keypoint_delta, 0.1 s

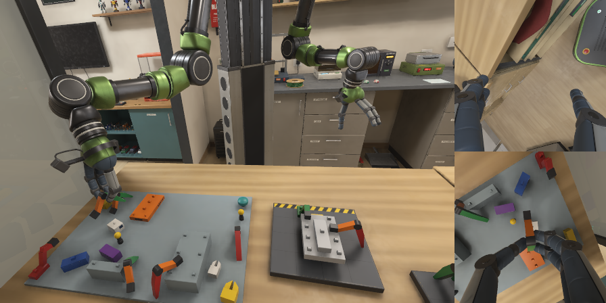R -321 333 423, -15 99 -4, -82 -10 56, 5, tips 0 -11 144, 12 11 147, -12 11 146. L 473 364 803, 19 91 -37, -40 42 81, 126, tips 0 75 145, 12 -74 147, -12 -74 147. Base. Camera 1312, -4 48 87, 100 8 0

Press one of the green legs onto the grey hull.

R568495494502497484505498466t500530482i500471484m500473485 L500500500499500500499500500 B500500500
